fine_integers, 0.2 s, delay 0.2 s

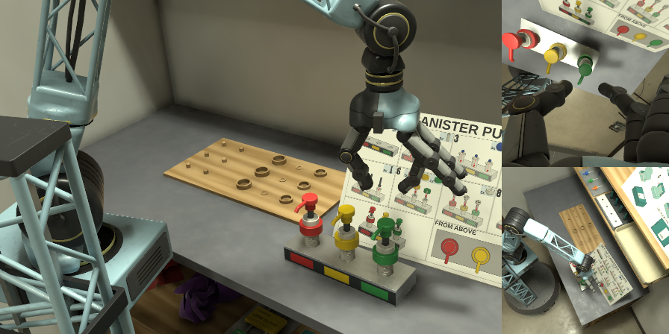R 312 -492 1093, -1 -2 -100, 2 -100 2, 43, tips 0 -34 175, 30 122 159, 0 32 177, -30 125 157. Camera -602 -660 1637, 80 37 -48, 37 -92 -10
31241,-49247,109342,31226,350,-172,4256,0,-3367,17549,3034,12215,15932,0,3219,17749,-3035,12466,15685

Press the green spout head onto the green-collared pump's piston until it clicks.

done
